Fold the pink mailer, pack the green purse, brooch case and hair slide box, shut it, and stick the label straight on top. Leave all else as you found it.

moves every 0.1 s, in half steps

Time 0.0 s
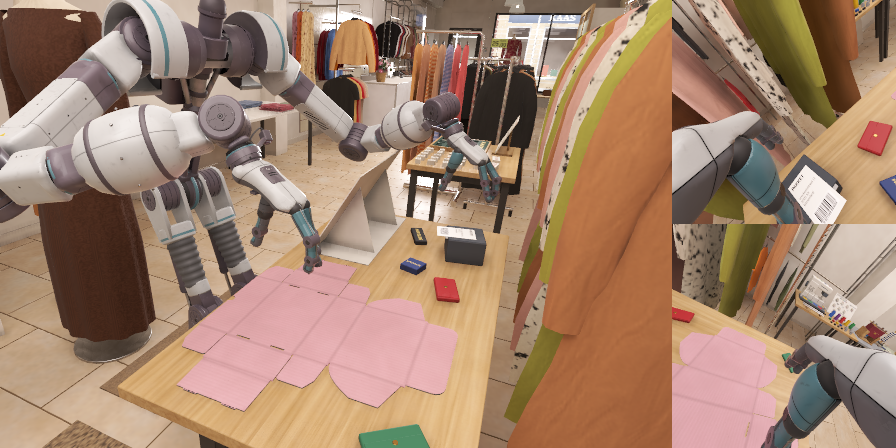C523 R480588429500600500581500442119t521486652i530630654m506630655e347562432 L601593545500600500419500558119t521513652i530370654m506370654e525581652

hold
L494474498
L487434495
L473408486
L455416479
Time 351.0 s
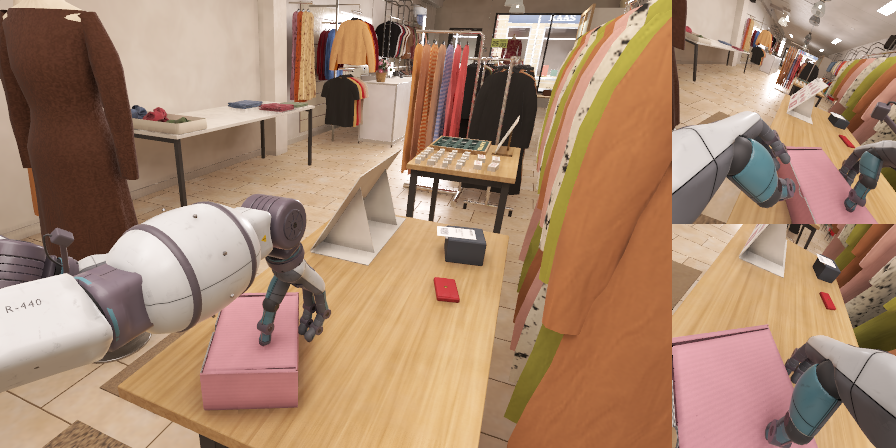C523 R483625416478595479569530566077t522509653i530607654m506605655e415561314 L429610420581559500499501400025t521465653i530419655m505420655e287610443

R506448492505498498500t500518499 L461478555533550520500t500499500i500502500m500501500
R507422473512492492500t500518499i500486500m500493500 L450474570538562523500t501496499i500502499m500502499e444426687
R499426445521488487500t501515498i500487499m500490500 L445480568539564525500t501493498i500504499m500503499e446406692
R498434412534482482500t501513498i500488498m500489499 L446482566541564526500t500501500i500499500m500499500e450388683
R496438392542478479500t499493501i500501500m500500501 L448484560541564526500e454374669
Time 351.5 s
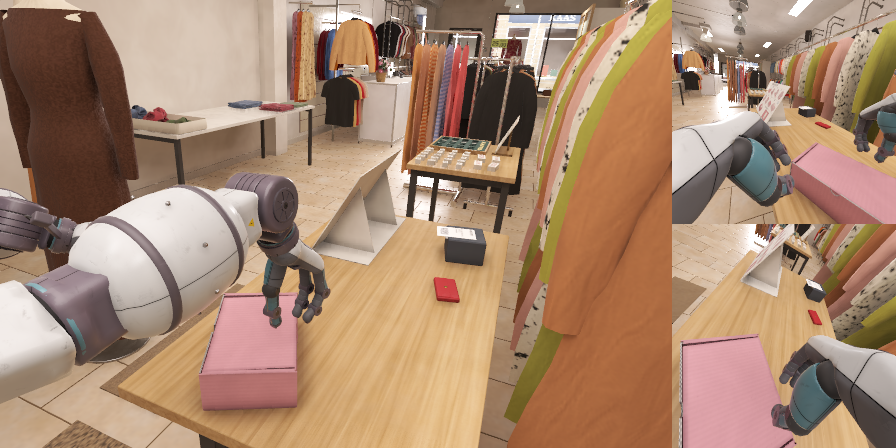C523 R484609408488599491565515575035t523534651i530588654m506593654e414558295 L417606435563576487451526417016t522459652i530423653m505423654e275592483

R499440380545474476500t499492502i500501501m500501501 L450488561541564526500m500498501e459360657
R495450394542476479500t499495502i500499502m500499501 L455494555535558524500t500502501i500499501e467370627
R498474438t499503501i500497501m500493500 L472498536520534515500e480420572
R499494482510496498500t500505500i500495500m500495500
Rm500495500
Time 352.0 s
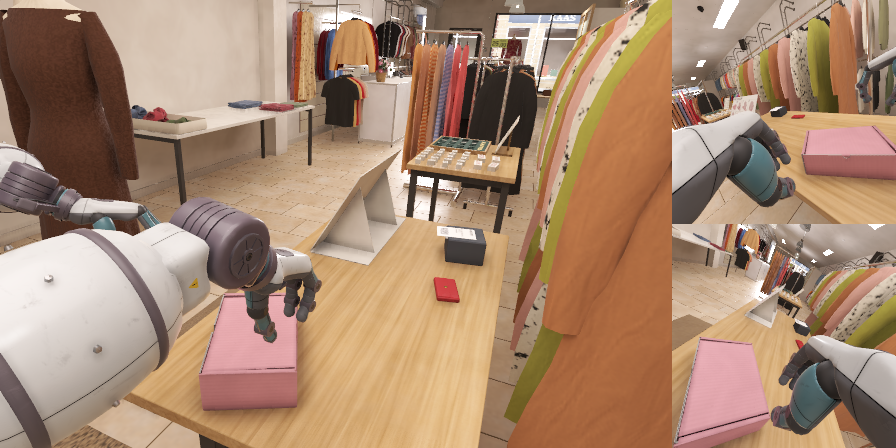C523 R484598389502599517553485583037t521530654i530586655m506589654e404557266 L407604445546588486421533448023t521463653i530420655m505421655e269569508

Rt500503499i500497499m500499500
Rt501515496i500490497m500495498
R499500497t499500500i500499500m500499500
Rt500501500i500500501m500499500
Rt500506499i500497500m500497500
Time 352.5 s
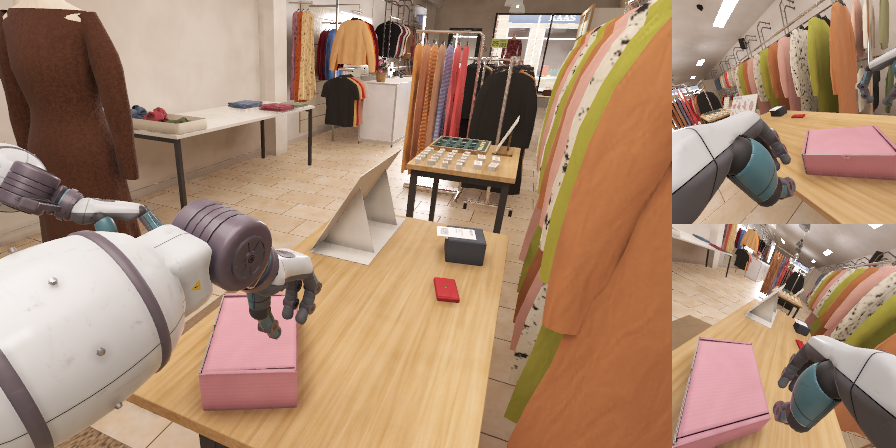C523 R484599389502599517553485583027t521536652i530581654m506585654e403557266 L408604445545588486421532448023t521463653i530420655m505421655e269569508

Rt500496501i500502501m500498501
R499490476509494495500i500503500m500499500 L490500513508514506500
R498472429527484483500 L472500536524538515500
R495460394540478478500 L458498552534554521500
R496462387543478477500t500499500 L454500552534554521500
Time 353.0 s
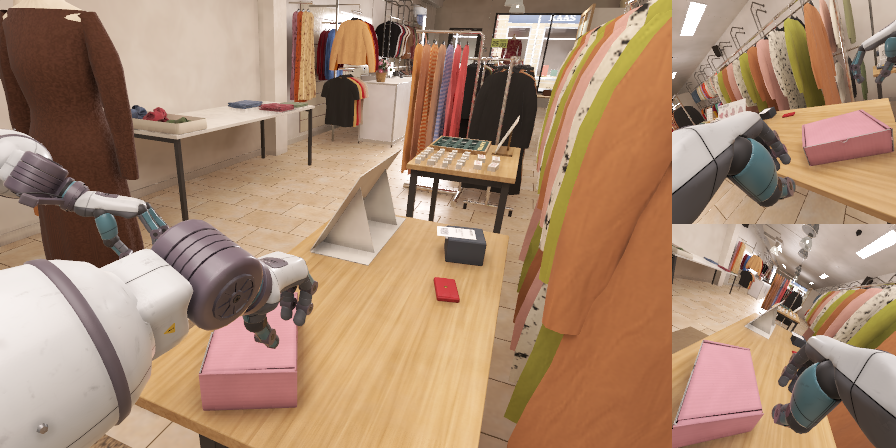C523 R484594379508595531544468584031t521533653i530584654m506584654e396554252 L403605451535593490410531470023t522463653i530420655m505421655e267556517

R498470397540478478500 L458502547533550520500
R503478401539478480500 L462508549530550521500
R502480403539478480500 L464510550532550522500
R503484416534482482500 L467508540525542517500
R502492451520490489500 L481502520513524510500
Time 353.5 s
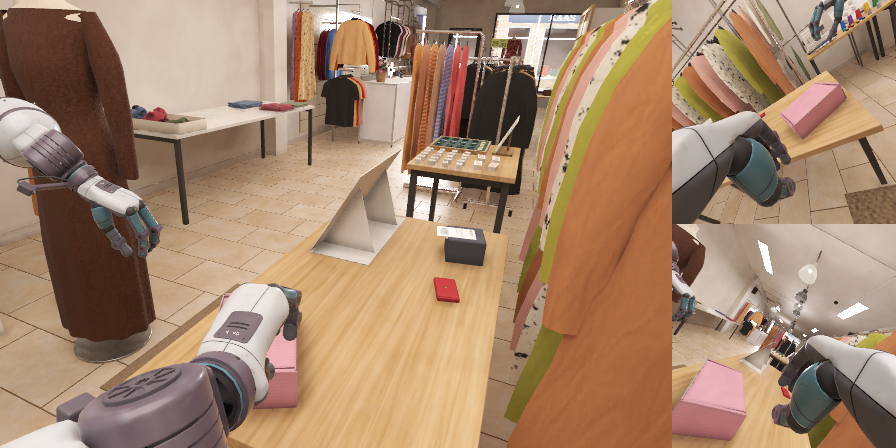C523 R484587356516577562520436574031t521532653i530584654m506584654e378564243 L392606463518598506403517516023t522463653i530420655m505421655e263534527

hold
hold
hold
hold
hold
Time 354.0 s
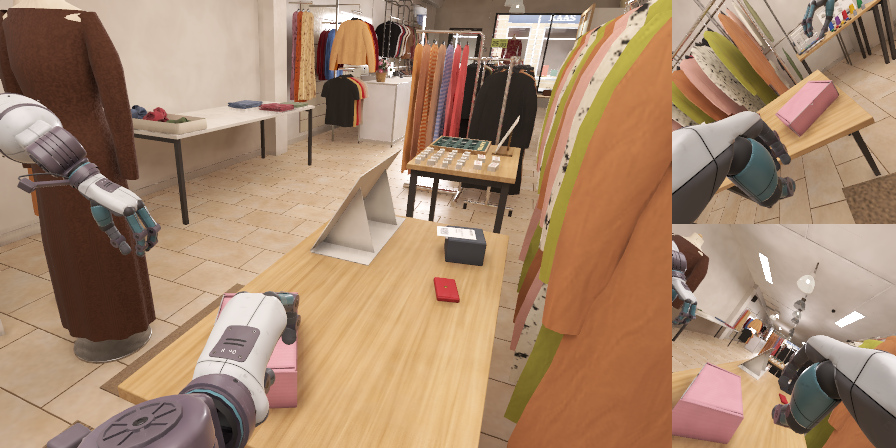C523 R484586354516575565518433572031t521532653i530584654m506584654e377566244 L391606464516598507403514520023t522463653i530420655m505421655e263533527

R499500497 L498502499
R499498497 L498502499
hold
hold
hold
hold
